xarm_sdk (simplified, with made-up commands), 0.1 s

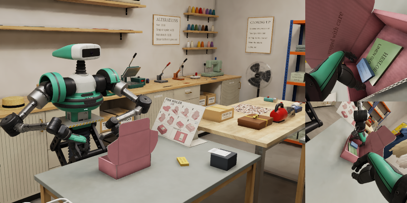R 412 -263 143, 3 14 -99, 19 97 14, 5, tips 14 36 124, 24 57 125, 6 56 125, -10 41 66, -21 39 59. L 451 48 64, 0 41 -91, -100 3 1, 89, tips 15 5 124, 24 -99 125, 6 -99 125, -10 -41 60, -22 -40 55. Base. Camera 1655 -1031 726, -68 70 -21, 72 70 1
right.set_servo_cartesian([412.2, -262.9, 143.3, 172.1, 0.0, 169.1])
right.set_gripper_position(45)
right.move_thumb(14.4, 36.3, 123.9)
right.move_index(23.8, 56.6, 125.2)
right.move_middle(6.2, 56.1, 124.6)
right.move_ring(-9.6, 40.6, 66.1)
right.move_little(-20.9, 39.1, 59.2)
left.set_servo_cartesian([450.9, 48.4, 63.7, 179.5, 24.0, -91.8])
left.set_gripper_position(790)
left.move_thumb(15.0, 5.3, 124.3)
left.move_index(23.8, -99.0, 125.2)
left.move_middle(6.5, -98.9, 125.2)
left.move_ring(-9.8, -41.2, 60.0)
left.move_little(-21.7, -40.1, 54.8)
base.move(0.0, 0.0, 0.0)

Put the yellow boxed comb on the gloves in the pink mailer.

right.set_servo_cartesian([412.3, -263.0, 143.6, 172.1, 0.0, 169.1])
right.set_gripper_position(43)
right.move_thumb(14.6, 36.2, 123.9)
right.move_index(23.6, 55.9, 125.0)
right.move_middle(6.7, 56.0, 125.2)
right.move_ring(-9.7, 40.6, 65.4)
right.move_little(-20.7, 39.1, 59.3)
left.set_servo_cartesian([451.8, 49.0, 101.4, 179.4, 24.1, -91.7])
left.set_gripper_position(792)
left.move_thumb(15.1, 5.5, 124.4)
left.move_index(23.7, -99.1, 125.2)
left.move_middle(6.4, -99.3, 125.2)
left.move_ring(-9.8, -41.2, 64.0)
left.move_little(-20.9, -39.3, 57.7)
base.move(-0.1, 0.0, 0.0)
